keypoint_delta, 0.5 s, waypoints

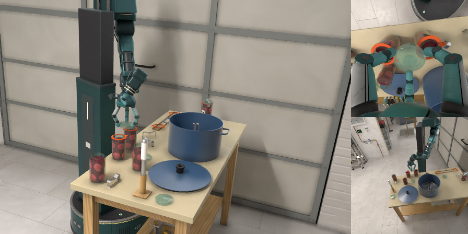R -203 630 1651, 1 100 0, 84 -1 54, 67, tips 0 -41 152, 37 21 152, -36 21 152. Base. Camera 793, 2 33 94, 100 -7 0

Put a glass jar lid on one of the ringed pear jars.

R476499431505499517493500482t500508498i490495498m512493497 B501500500
